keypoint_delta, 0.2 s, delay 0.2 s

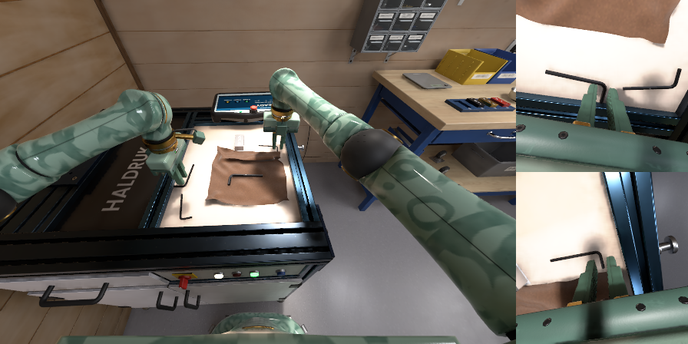R 72 406 486, -1 100 2, 100 1 -3, 15. L -224 388 319, 0 100 0, -3 0 -100, 15. Base. Head 0 49. Camera 1328, 0 75 66, 100 0 0

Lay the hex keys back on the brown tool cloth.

R500501500500500499500500499 L485501497500499499500499499 B500500500 E500500
